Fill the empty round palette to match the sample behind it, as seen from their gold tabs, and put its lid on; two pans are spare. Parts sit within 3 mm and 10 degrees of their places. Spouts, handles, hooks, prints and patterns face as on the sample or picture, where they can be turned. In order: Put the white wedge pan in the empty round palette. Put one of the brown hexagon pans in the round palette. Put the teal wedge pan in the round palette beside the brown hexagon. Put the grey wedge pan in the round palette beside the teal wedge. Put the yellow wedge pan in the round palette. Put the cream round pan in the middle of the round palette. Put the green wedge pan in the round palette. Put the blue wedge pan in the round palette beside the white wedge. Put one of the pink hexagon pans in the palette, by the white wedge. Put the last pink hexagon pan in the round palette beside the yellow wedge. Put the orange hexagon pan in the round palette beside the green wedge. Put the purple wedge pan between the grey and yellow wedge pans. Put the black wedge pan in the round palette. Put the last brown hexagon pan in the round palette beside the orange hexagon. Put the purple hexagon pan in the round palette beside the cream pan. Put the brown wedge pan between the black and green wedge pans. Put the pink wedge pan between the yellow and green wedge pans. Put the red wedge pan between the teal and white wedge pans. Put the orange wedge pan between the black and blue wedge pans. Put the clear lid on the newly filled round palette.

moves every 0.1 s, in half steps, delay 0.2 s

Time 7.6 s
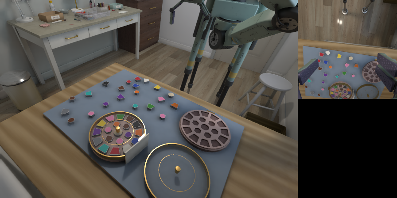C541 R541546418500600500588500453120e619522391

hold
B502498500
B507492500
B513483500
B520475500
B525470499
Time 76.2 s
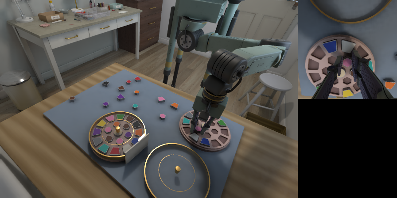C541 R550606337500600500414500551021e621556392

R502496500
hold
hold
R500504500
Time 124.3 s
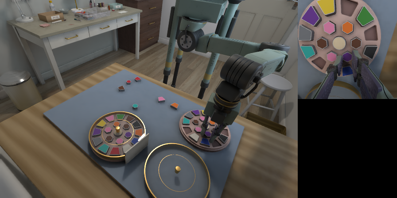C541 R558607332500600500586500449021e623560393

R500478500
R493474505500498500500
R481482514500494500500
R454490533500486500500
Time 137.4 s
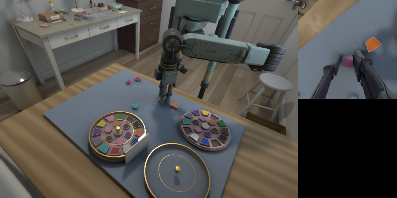C541 R522609382500600500530500405031e612558384

hold
hold
R500500500500500500494
hold
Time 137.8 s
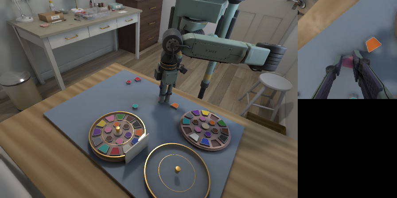C541 R522609382500600500530500405025e612558384

R500490500
R500474500
R507468497500492500500
R516476491500480500500
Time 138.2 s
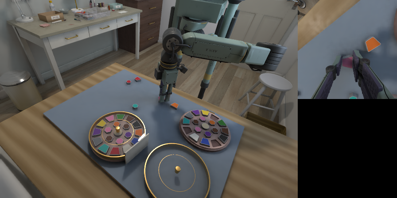C541 R522608382500600500530500405025e612557384

R535482481500458500500
R556480469500432500500
R573480462500412500500
R580482460500406500500e555470567
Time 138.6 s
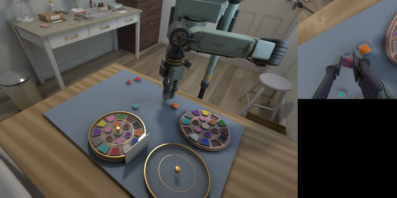C541 R529602378500600500558500419025e618553390

R581486458500404500500
R581494458500402498500
R580500460500402498500
R582502458500402498500
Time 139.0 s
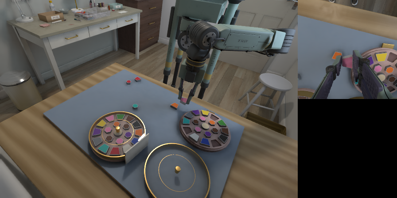C541 R545599370499600500595501469025e627549401

R581504458498402500500
R578510459498406500500e519478547
R562512468500424500500
R543514479500446498500
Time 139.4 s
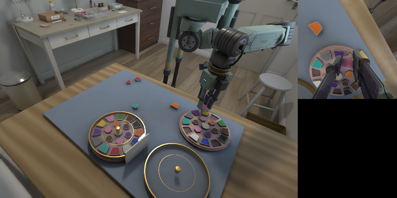C541 R562600361500600500591500541025e634545413

R523510489498470498500
R509504496
hold
hold
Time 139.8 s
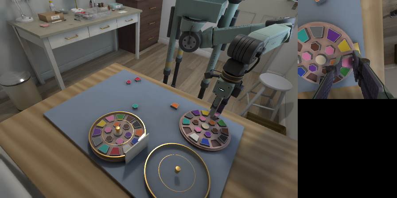C541 R570602356500600500571500570025e636543418

R498510500
R498518500
R500522500
R500520500
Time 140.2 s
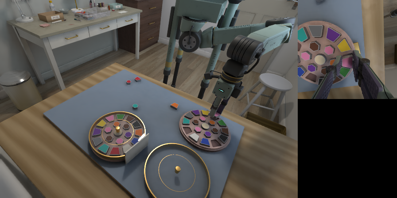C541 R570604356500600500572500570025e636543418

R500512500
hold
hold
R500502500500500502510
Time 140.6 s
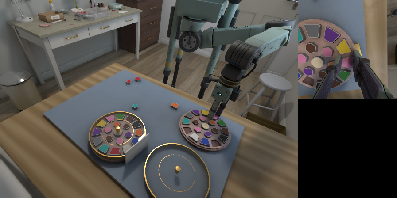C541 R570607356501600500572500570025e637545418

R500502500500500502503
R500494500
R500478500
R493472505
R481482514
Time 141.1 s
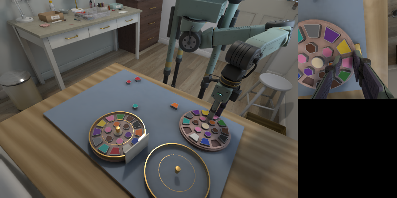C541 R570607356500600500572500570028e637545418

R457490530
R432492549500502500500
R414494566e480500467
R407496570502502500500e475510452
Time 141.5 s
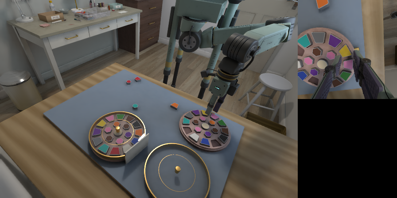C541 R564602361500600499572501570028e635541416

R403498571502502500500
R401500573502502500500
R405504574e448506430
R405506574502502500500e439510422
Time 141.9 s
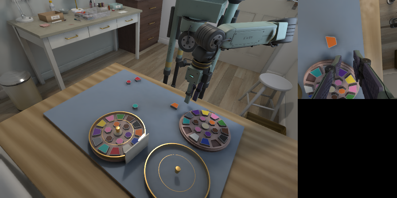C541 R546601375500600500573500569028e630541409

R402506575502504502500e422500422
R405504574e410504422
R407506572500502502500e399498427
R404508576e383508424
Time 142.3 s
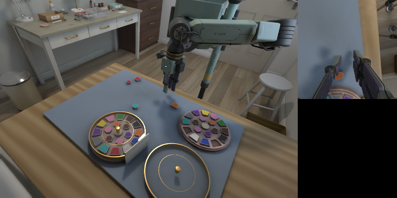C541 R525602391500600500574500567028e615540393

R407508574502502500500e373504434
R407510572502502500500e365510443
R424508558e386518459
R449506540e423514477
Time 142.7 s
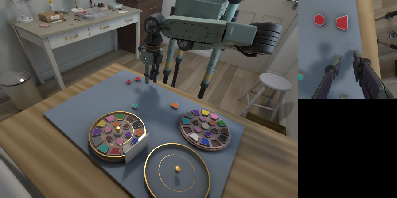C541 R503604409501600500575499566028e583541375

R473502521
R490500508500502502500
hold
hold
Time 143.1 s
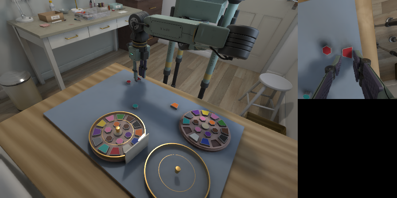C541 R493605417501600500575500566028e571542372

hold
R500508500502500500505
R500518498
R500520498500500500500
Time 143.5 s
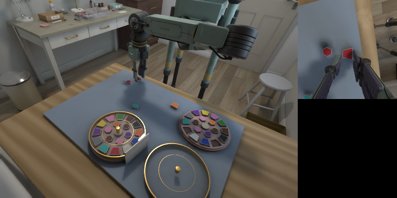C541 R493605417500600500576500565028e571542372

R500518500
R500510500
hold
hold
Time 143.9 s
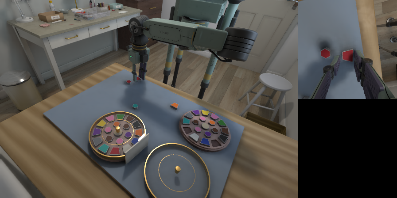C541 R493609417500600500576500565033e571544371

hold
R500500500500500500487
hold
hold
hold
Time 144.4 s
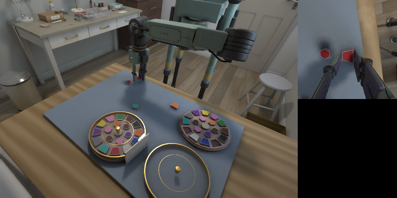C541 R493609417500600500576500565029e571544371

hold
hold
R500492500500500500494
R500474500
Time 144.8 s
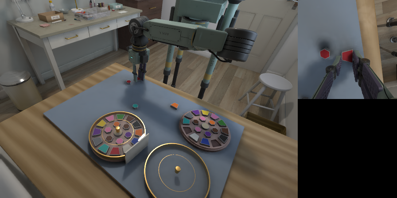C541 R493609417500600500576500565025e571544371

R506468493500492500500
R512476482500482500500
R525484460500460500500
R543486433500434500500
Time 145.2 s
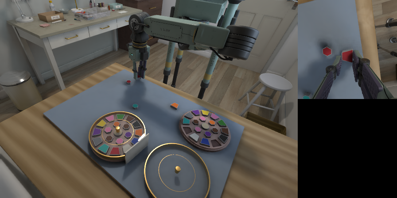C541 R494605416500600500574500567025e573542372

R554488418500418500500
R558490410500408498500e588516527
R558492408500406498500e578524527
R561494405498404498500
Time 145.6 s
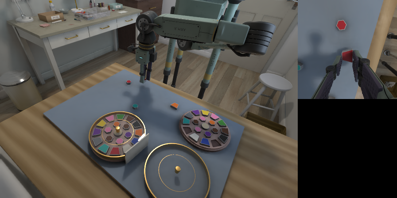C541 R503601401499600500530500595025e593541378

R560494409498408498500
R558494408498408500500
R558496408498408500500e544498532
R559498406498406500500e535518518
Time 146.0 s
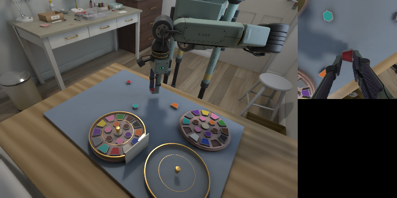C541 R516600380500600501459499591025e608540387

R559500406498406498500e527510516
R561500407500406498500
R558502410498410500500
R556506412498412500500
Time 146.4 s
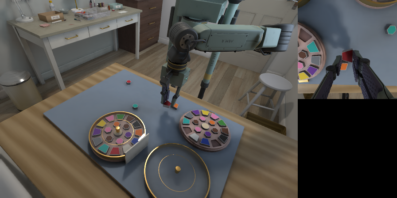C541 R529600360500600501409500542025e614542391

R547512424498424500500
R532514447498448500500
R516512473498472498500
R506506491
